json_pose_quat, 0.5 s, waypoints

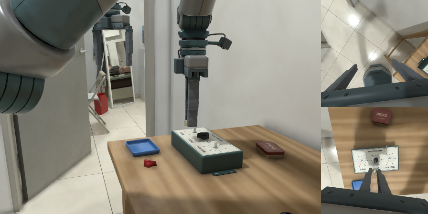R 449 -423 878, -1 0 -100, -85 -53 1, 19. L 651 -33 1003, 0 0 -100, 0 -100 0, 128. Camera -189 -660 1074, 87 44 -23, 45 -89 0
{"right": {"position": [0.449, -0.423, 0.878], "rotation": [0.002, 0.874, -0.486, -0.004], "gripper": 0.019}, "left": {"position": [0.651, -0.033, 1.003], "rotation": [0.001, -1.000, -0.001, 0.001], "gripper": 0.128}}

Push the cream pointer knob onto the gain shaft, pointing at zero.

{"right": {"position": [0.509, -0.411, 0.865], "rotation": [0.000, 0.793, -0.609, -0.001], "gripper": 0.000}, "left": {"rotation": [0.000, -1.000, -0.001, 0.001]}}
